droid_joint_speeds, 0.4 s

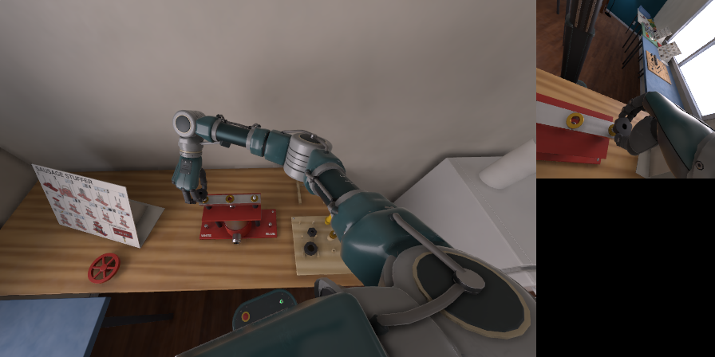R joints 65 11 -71 68 98 -94 -92, 485 77 296, 0 0 -100, -84 55 0, 27, tips 16 25 124, 25 66 126, 6 68 125, -10 43 56, -22 42 51. Torso joints 899. Base. Camera 122 -26 839, 53 -19 -83, -33 -94 0

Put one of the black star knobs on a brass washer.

[-0.03, 0.01, 0.03, -0.05, 0.05, -0.02, -0.06, 0.87, 0.000, 0.000, 0.000, 0.000, 0.000, 0.000, 0.000, 0.000, 0.000, 0.000, 0.000, 0.000, 0.000, 0.000, 0.000, 0.000, 0.000, 0.000, 0.000]
